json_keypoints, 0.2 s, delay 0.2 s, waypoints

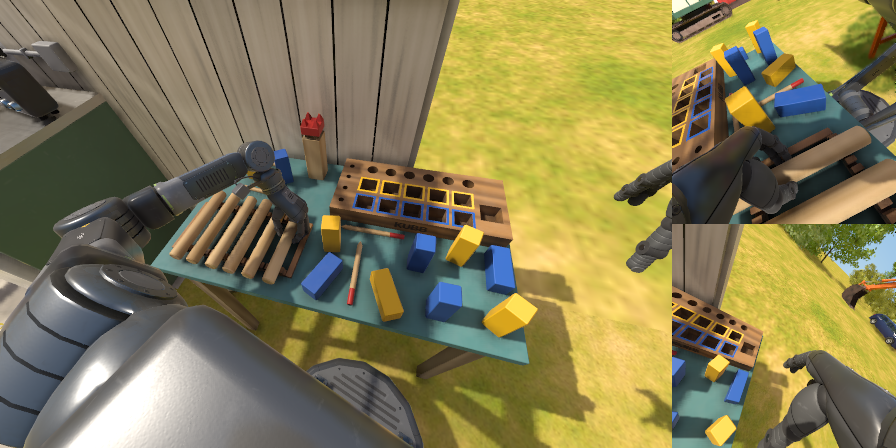R 438 -182 333, 0 0 -100, 100 0 0, 96, tips 15 -12 123, 23 106 124, 6 106 125, -10 40 67, -21 39 60. L 345 363 37, -30 11 -95, -25 95 19, 25, tips 15 -27 124, 23 -67 125, 6 -67 125, -10 -40 62, -21 -39 56. Base. Head 31 50. Camera 90 40 602, 50 32 -80, 51 -86 -3
{"right": {"points": [438.4, -182.3, 452.9, 380.0, -182.3, 333.1, 496.0, -182.4, 332.7], "thumb": [15.1, -12.3, 123.0], "index": [23.2, 105.5, 124.3], "middle": [6.1, 106.3, 125.3], "ring": [-9.9, 39.6, 66.6], "little": [-21.4, 38.8, 59.9]}, "left": {"points": [380.2, 349.8, 150.5, 339.1, 385.0, 41.0, 350.2, 342.0, 32.4], "thumb": [15.2, -27.0, 123.8], "index": [23.3, -67.4, 124.9], "middle": [5.9, -67.0, 125.1], "ring": [-9.7, -40.4, 62.2], "little": [-20.6, -39.2, 55.9]}, "base": [0.0, 0.0, 0.000], "head": [0.534, 0.876]}

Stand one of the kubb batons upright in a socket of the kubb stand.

{"right": {"points": [438.2, -183.3, 452.8, 380.1, -183.3, 332.8, 496.1, -183.3, 332.7], "thumb": [14.9, -12.0, 123.1], "index": [22.6, 105.6, 124.2], "middle": [5.4, 106.3, 125.3], "ring": [-10.3, 39.9, 66.6], "little": [-21.2, 38.8, 59.8]}, "left": {"points": [384.3, 346.9, 226.0, 345.0, 374.8, 115.1, 352.7, 345.8, 109.2], "thumb": [19.0, -60.7, 109.9], "index": [21.2, -50.5, 118.9], "middle": [5.1, -49.6, 118.1], "ring": [-9.6, -40.3, 57.9], "little": [-20.6, -39.3, 52.8]}, "base": [-0.1, -0.1, 0.000]}
